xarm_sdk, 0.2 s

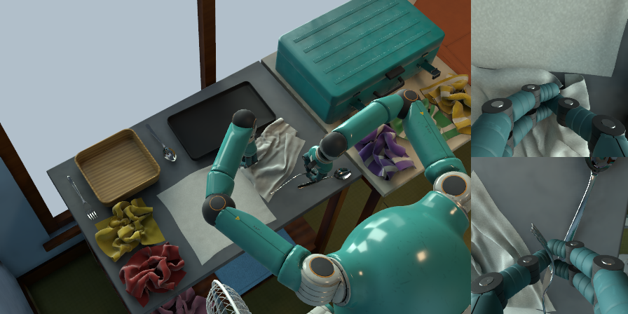R 442 -28 851, 25 3 -97, -97 -7 -25, 0, tips 0 -7 145, 12 5 146, -12 7 145. L 602 113 805, -2 -5 -100, 100 7 -3, 0, tips 0 5 146, 12 1 145, -12 -3 148. Base. Camera -211 707 2466, 43 -29 -85, -53 -85 2
right.set_servo_cartesian([442.1, -28.0, 850.8, -165.7, 0.4, -85.9])
right.set_gripper_position(0)
right.move_thumb(0.0, -6.6, 144.7)
right.move_index(11.5, 5.5, 146.5)
right.move_middle(-11.5, 7.4, 145.5)
left.set_servo_cartesian([602.4, 113.4, 804.7, -178.4, 2.7, 94.1])
left.set_gripper_position(0)
left.move_thumb(0.0, 5.0, 145.6)
left.move_index(11.5, 0.8, 145.3)
left.move_middle(-11.5, -3.4, 147.8)
base.move(0.0, 0.0, 0.0)

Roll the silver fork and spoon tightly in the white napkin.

right.set_servo_cartesian([416.1, -1.4, 839.9, -162.4, 0.1, -85.9])
right.move_thumb(0.0, 16.0, 131.1)
right.move_index(11.5, -15.7, 135.4)
right.move_middle(-11.5, -9.7, 136.5)
left.set_servo_cartesian([602.7, 109.9, 803.7, -178.5, 2.8, 94.1])
left.set_gripper_position(2)
left.move_thumb(0.0, -24.4, 125.8)
left.move_index(11.5, 20.3, 132.8)
left.move_middle(-11.5, 22.6, 132.5)
base.move(0.1, 0.0, 0.0)
